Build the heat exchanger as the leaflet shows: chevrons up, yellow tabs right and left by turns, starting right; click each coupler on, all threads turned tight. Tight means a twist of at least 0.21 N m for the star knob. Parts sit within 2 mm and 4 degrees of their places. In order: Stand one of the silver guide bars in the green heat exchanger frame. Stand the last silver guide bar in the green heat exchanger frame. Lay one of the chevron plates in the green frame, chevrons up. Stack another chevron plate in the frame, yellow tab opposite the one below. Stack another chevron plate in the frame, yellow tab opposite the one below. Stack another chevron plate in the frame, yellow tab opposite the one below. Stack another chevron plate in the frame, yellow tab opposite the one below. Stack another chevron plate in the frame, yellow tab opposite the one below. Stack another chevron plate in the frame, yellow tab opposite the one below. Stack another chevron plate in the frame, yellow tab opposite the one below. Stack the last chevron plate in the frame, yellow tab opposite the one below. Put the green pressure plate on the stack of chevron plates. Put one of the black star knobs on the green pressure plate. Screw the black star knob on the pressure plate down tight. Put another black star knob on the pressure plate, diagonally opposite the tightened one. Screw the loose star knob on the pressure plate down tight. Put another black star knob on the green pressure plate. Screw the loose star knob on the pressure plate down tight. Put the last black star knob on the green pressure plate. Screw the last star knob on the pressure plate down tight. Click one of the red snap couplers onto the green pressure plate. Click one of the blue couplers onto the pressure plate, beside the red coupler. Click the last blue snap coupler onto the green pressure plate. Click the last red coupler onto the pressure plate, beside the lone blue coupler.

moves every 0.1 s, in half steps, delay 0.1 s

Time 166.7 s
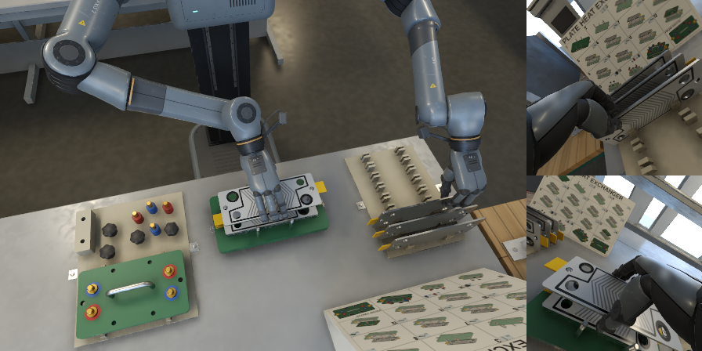C559 R510678340523596486519482404085t517495623i528598626m506595625r483596622e406612379 L616680341503599490476510596000t516461623i524447624m506447625r487460564e595618457

R500498500i502495501r499497500 L500498500r500500497
Ri502495501r499496501 Lr500500497
Rt501513503i502496501r499496501
Ri502496501r499496501 Lr500499497
Ri502496501r498498500
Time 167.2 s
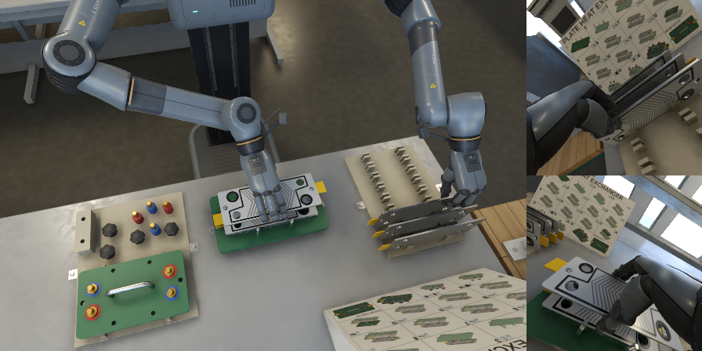C559 R510678340523596486519482404087t517493623i528598626m506595625r483596622e406612379 L616680341503599490476510596000t516461623i524447624m506447625r487459560e595618457

Ri502496501r498498500
Ri502496501r498498500 Lr500499499
Ri502495501r498497501
Ri502495501r498497501
Ri502495501r498497501
Ri502495501r498498500
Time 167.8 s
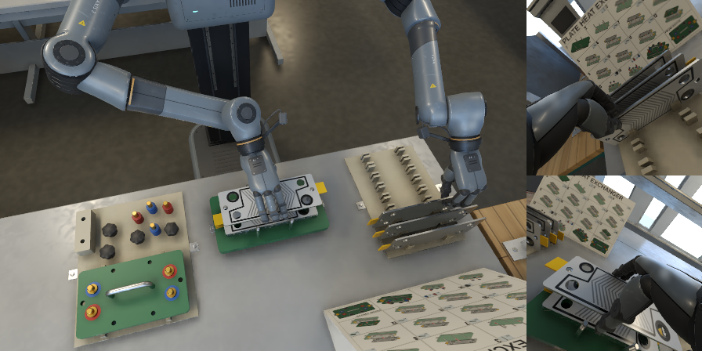C559 R510677340523596486519482404088t517493623i528599626m506596625r483597622e406612379 L616680341503599490476510596000t516461623i524447624m506447625r487458557e595618457

Ri502495501r498498500 L499496502
Ri502495501r498498500
Ri502495501r498497500
Ri502495501r498497500
R500502500i502495501r498497501
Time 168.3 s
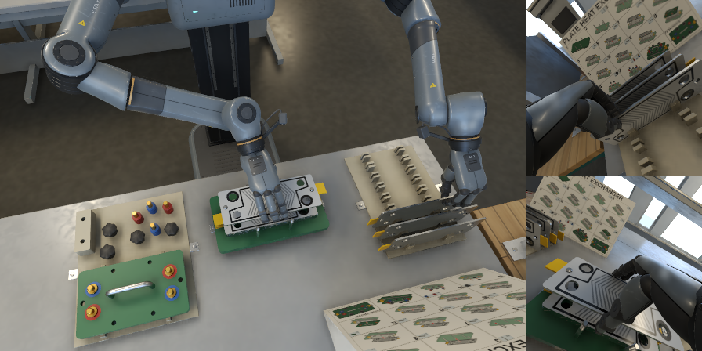C559 R510678340523596486519482404088t517493623i528599626m506596625r483597621e406612379 L616679341503599490476510596000t516461623i524447624m506447625r487458557e595618457

R500514500i502495501r498496501e503502500
R500528500503500500500i502496501r498497501e504508501
R500538500i502496501r498498500e508520503
R499542502i502496501r498498500e506524505
R499534502i502495501r498498500e505518504
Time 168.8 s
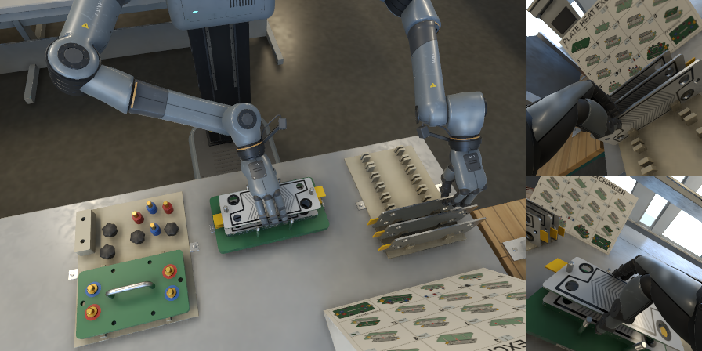C559 R510683340523596488519483403088t517493623i528599626m506596625r483597622e408614379 L616679341503599490476510596000t516461623i524447624m506447625r487458557e595618458

R499522502i502495501r498497500e503512502
R500510500i502495501r498497501e502506501 Li499512495m500517490r500499499
Rt500511502i502497501m500496500r499497501
Rt500504501i501499500m500498500r500499500
Rt500499500i500501500m500501500r500501500
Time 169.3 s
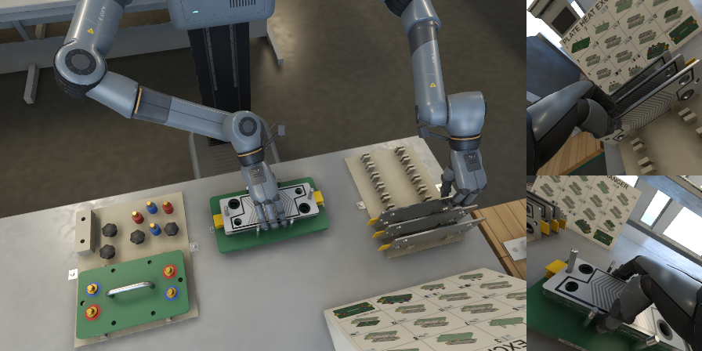C559 R510688340523596487519483403088t517493623i528599626m506596625r483597622e408617380 L616679342503599490476510596000t516461623i524447624m506447625r486457556e595618458

Rt500499500i500502500m500501500
Rt501500500i500503499m500502500r500502500
Rt501500500i500502499m500502500r500502500
Rt500497499i500502499m500507500r499507500
Ri500503499m500509500
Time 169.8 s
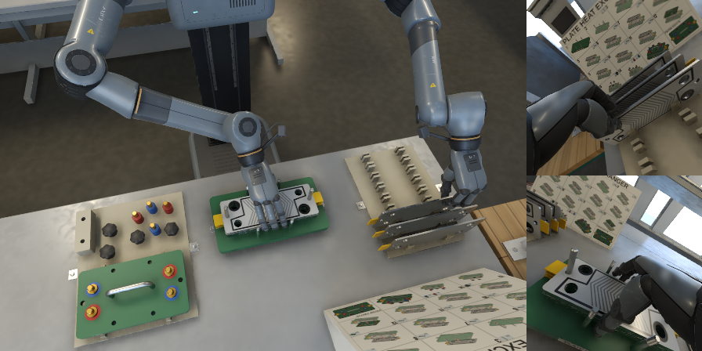C559 R510689340523596487519483403093t517490623i529601625m506599625r483600621e409617380 L616679341503599490476510596000t516461623i524447624m506447625r486457556e595618458

Ri500503499r500505500
hold
Ri500502500
hold
R499496502t500501500 L500496500
R500474500t500501500 L500484500
